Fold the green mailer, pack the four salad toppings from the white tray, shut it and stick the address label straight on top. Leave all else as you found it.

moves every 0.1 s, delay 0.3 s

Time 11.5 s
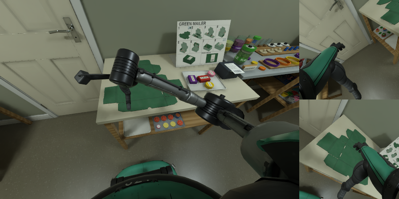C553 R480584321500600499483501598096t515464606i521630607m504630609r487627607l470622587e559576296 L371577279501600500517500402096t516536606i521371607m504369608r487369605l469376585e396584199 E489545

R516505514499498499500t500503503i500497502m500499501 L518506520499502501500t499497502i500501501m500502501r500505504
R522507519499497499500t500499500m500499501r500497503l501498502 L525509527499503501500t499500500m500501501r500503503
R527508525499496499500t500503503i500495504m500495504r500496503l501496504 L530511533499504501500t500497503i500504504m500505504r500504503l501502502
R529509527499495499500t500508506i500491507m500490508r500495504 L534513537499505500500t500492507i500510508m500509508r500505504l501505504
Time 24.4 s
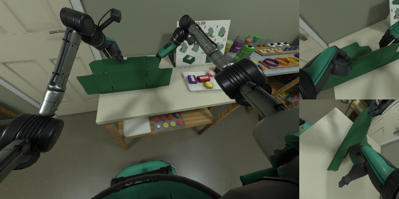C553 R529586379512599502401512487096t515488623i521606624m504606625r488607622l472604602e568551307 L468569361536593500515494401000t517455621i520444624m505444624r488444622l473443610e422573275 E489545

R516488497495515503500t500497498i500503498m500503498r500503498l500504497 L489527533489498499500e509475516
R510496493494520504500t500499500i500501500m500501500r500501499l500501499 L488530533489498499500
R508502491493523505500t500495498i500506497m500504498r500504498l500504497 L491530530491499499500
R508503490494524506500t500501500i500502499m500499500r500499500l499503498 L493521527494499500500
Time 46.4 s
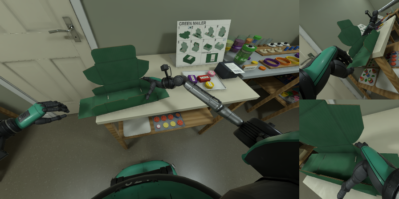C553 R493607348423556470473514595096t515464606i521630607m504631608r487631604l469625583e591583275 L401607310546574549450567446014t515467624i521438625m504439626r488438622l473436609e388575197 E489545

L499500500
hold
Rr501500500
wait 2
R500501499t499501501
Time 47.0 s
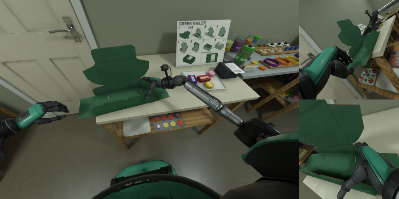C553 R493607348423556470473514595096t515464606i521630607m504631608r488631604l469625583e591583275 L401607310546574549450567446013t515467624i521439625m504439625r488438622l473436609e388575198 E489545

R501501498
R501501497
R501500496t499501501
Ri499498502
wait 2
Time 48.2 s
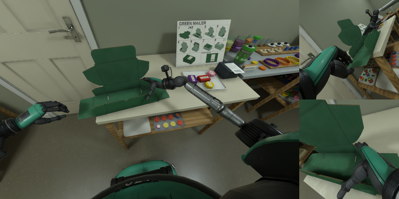C553 R493607347423556470473514595096t516464606i521630607m504631608r488631604l469625583e592583273 L401607310546574549450567446013t515467624i521439625m504439625r488438622l473436609e388575197 E489545

R500500499i499497502m501499500
Rr499500500 L500500500
Rt498500500
R500501500501500500500i499496503m500499501
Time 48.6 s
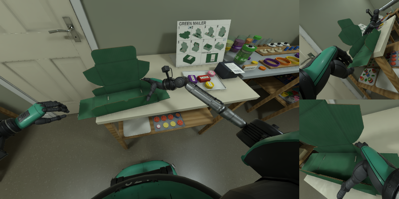C553 R494607346423556470473515595096t515464607i521630606m504631608r488631604l469625583e593583273 L401607310546574549450567446013t515467624i521439625m504439625r488438622l473436609e388575197 E489545

hold
R500502499502500501500
R500503499503500501500r501500500
R500503499503500501500t497500499
R500503499502500501500i500497502
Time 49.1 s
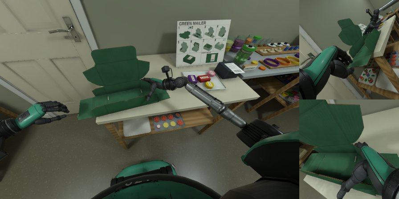C553 R494607346423556470473514595096t516464607i521630607m504630608r487631604l469625583e593583273 L401607310546574549450567446013t515467624i521439625m504439625r488438622l473436609e388575197 E489545

hold
Rt494501500
hold
Ri500497501
Rt494502500 L503496500498498501500
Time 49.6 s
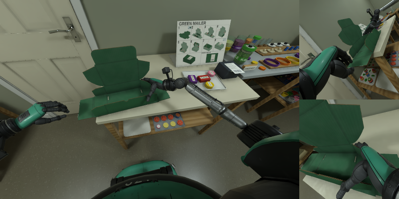C553 R494607346422556472473511596096t517463606i521629607m504630608r488631604l469625583e593583272 L401607310546574549450567446013t515467624i521439625m504439625r488438622l473436609e388575198 E489545

L507492501496494503500t500504500i500496500m500497500r500496500l500497500
Rt494502501 L513486501494489504500m500496500l500496500
Ri500498502 L517482500491485505500i500497500l500497500
Rt494503502 L519480501490484505500t500505500i500495500m500495500r500495500l500495500
L519481502491485505500
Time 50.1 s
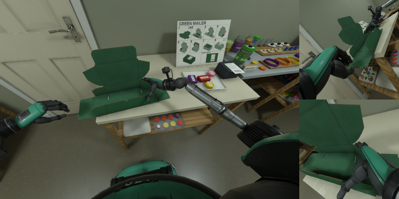C553 R494607346422556472473512596096t516463605i521629607m504630608r488631604l469625583e593583272 L403605310541577549451564440017t515469624i521437625m504437625r488437622l473434609e387573196 E489545

L519482502492486503500e483453501
L520484503492487500500e486460508
Rt494502501 L521487503492489498500e490474510
L521490503492491497500e494490509
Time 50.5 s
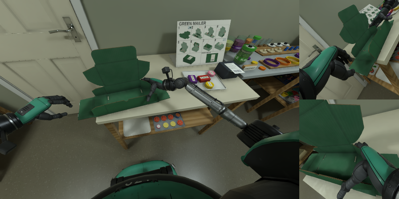C553 R494607346422556472473512596096t515463606i521630607m504630608r488631604l469625583e593583273 L409598310524586544462550422027t515474624i521432625m504432625r488431622l473429609e381556190 E489545

L520491504492489495500e497503508
Ri500498501 L525491506489486491500e496507517
L530492508486483486500e491497528
Rt493502501 L533493509484481484500
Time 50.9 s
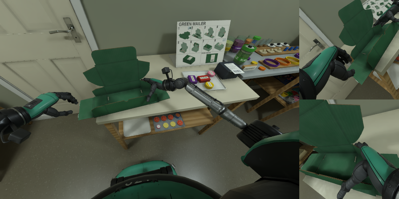C553 R494608346422556472474512596096t515463606i521630607m504630608r488631604l469625583e593583272 L418593311520591536479540411028t515475624i521431625m504431625r488431622l473429609e376546194 E489545

L534495508484481483500t500502500i500498500m500498500r500498500l500498500
L535496508486483485500
L537498509487485488500i500499500l500499500
L541500511489489492500
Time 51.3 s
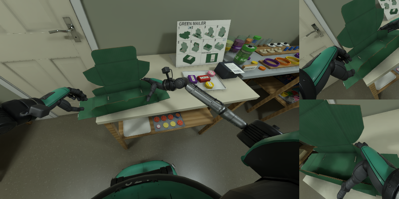C553 R494607346422556472474512596096t515464606i521630607m504630608r488631604l469625583e593583272 L431590313530592524505524403028t515475624i521431625m504431625r488431622l473429609e373543204 E489545

L545503512491492497500
L545506512493496502500
L542510511495498504500
L534515509497500504500
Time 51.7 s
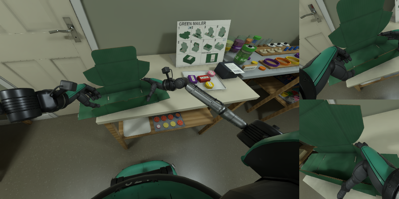C553 R494607346422556472474512596096t515464606i521630607m504630608r488631604l469625583e593583272 L447590317539591515526505404032t515476624i521430625m504430625r488429622l473427609e374518230 E489545

L524519506498500503500
L513522503499500502500
Ri501498502 L505523501t500497500i500504500m500502500r500504500l500503500
L501519500t500496500i500505500m500504500r500506500l500505500
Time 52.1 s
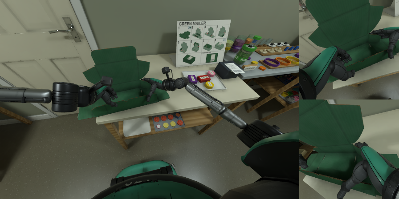C553 R494607346422556472474512596096t515464606i521630607m504630608r488631604l469625583e593583272 L463595321534593510528500404032t515477624i521430625m504429625r488429622l473427609e386510255 E489545

L500514500t500496500i500505500l500505500
Ri501498501 L500508500t500497500i500505500m500504500r500506500l500505500
Lt500497501i500501500m500504501r500506500l500505500
Lt500497501m500504501r500506500l500505500
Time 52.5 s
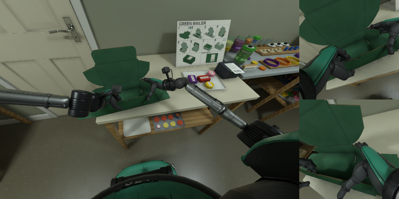C553 R494607346422556472474512596096t515464606i521630607m504630608r488631604l469625583e593583272 L466603321533594510529500404026t515474624i521433626m504432625r488433622l473431609e391514263 E489545

Lt500496500m500505500r500506500l500505500
Ri500498501 Lt500494500i500499500m500506500r500500499l500505500
Lt500494500m500506500l500505500
L500501500t500495500m500503500l500505500
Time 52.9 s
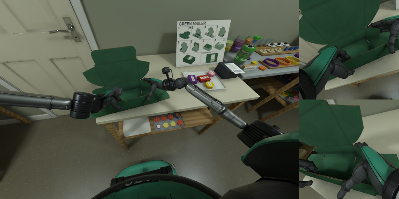C553 R494607346422556472474512596096t515464606i522629607m504630609r488631604l469625583e593583272 L466605321533594510529500404019t515470625i521435626m504437626r488439622l473437609e391515264 E489545

L500502500t500494500m500500499l500505500
Ri499500500 L500503500t500494500l500505500
L500503500t500494500l500501500
L500503500t500495498i500504499m500502499l500498500
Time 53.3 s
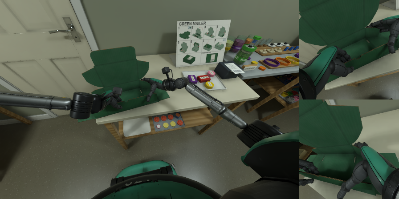C553 R494607346422556472473511596096t515464606i522629607m504630609r488631604l469625583e593583272 L466605321533594510529500404011t515464625i521434626m504442626r488439621l473443609e391516264 E489545

Ri499500500 Lt501486494i500510498m500506499r500501500
L500501501t503475487i499516495m500509497r500502499
Lt504470483i499516494m500510496r500503499l500501500
Rt495502500r499500500 Lr500503499
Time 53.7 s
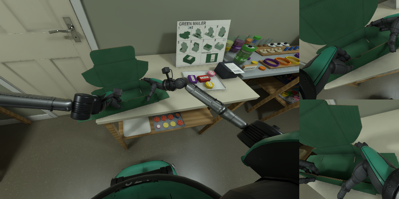C553 R494607346422556472473511596096t514464606i521629607m504630609r488631604l469625583e593583272 L465606321533594510529500404003t516457624i521436625m504442625r488439621l473444609e391516264 E489545

Lt503473485m501511495l500502499
hold
Rt496502501 L501500501r500501500e496507498
Rt497502501 L501500501500500500500e492516495
Ri500499501r501500500 Le492514495
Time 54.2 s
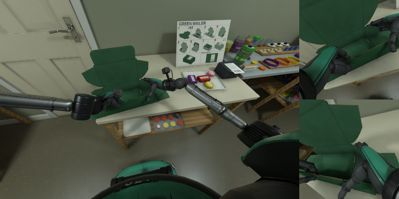C553 R494607346422556472474511596096t513464605i521630607m504630609r487631604l469625583e593584272 L465606321533594510528500404000t516454623i521441624m504443625r488442620l472444609e391517265 E489545

Rt498502501
hold
hold
R499503500
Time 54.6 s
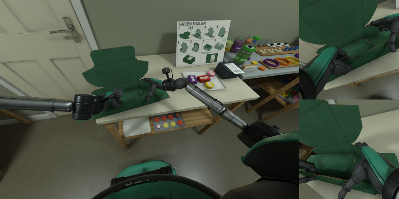C553 R494607346422556472474511596096t513464605i521630607m504630609r488631604l469625583e594583272 L466606321533594510528500404000t516454623i521441624m504443625r488443620l472444609e388521263 E489545

R499502500500500501500t498501501 L501502500e503497503
R499499501496500500500 L501503500e504494504
R498495502493500499500t499501501 L500504500e503495503
R494492503491501498500 Le503497503
R490491502491501498500t501500500i499498501 L501504499
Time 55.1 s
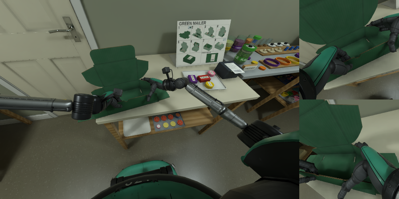C553 R494607346422556472474511596096t514464606i521630607m504630609r488631604l469625583e594583272 L466606321533594510528500404000t516454623i521441624m504443625r488443620l472444609e389521263 E489545

R488495499494502498500t502499500i500498502 L502504497
R487497496498502499500i501497502r499500500 L502504494t503474486m500512495r500501500
R490499495500502500500e498499501 L503504494
R493499496 L502504495
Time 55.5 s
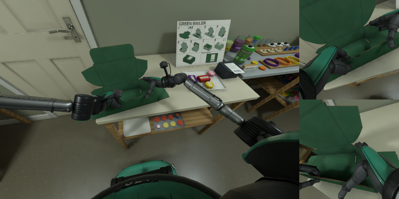C553 R491604347423554466476524594096t513464606i520631606m504631608r488631604l469625583e590582277 L465607321533594510528501404000t516454622i521441624m504443625r488443620l472444609e389519264 E489545

hold
Ri502497503l500499501
R498500498m501498501r501500500 Lm502511494r500501500
hold
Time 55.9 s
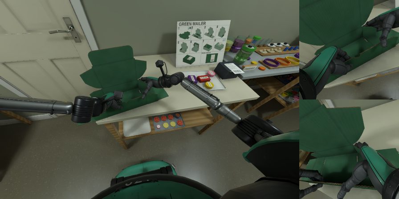C553 R489605346422555468479525594096t514464606i520630606m503632608r487631604l469626583e590582277 L466607320533594510529501404000t516454623i520441624m503444625r488443620l473445608e389519264 E489545

Ri501496502m501497501
R499499498500500500500l501499502 L501504499500501500500
R500499498500501500500 L502504499501502500500
R502499497500502500500m501497502l501499501 L503504499503503501500
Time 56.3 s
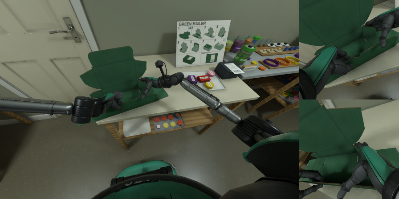C553 R488605346422555468479525595096t514464606i521630607m503632607r488631604l469625584e590582277 L466607319533594511529501404000t516454623i520441624m504444624r488444620l473445608e389519264 E489545

R504500497500503500500i500498501l500500499 L504504499504504502500e502499504
R506500497500504500500l500501499 L504504499505505502500t502474486r500502500e504497505
R507499498500505501500i499499501 L504504500505506502500e505498505
R507499498500505501500l500499501 L504504501505506502500e502503503
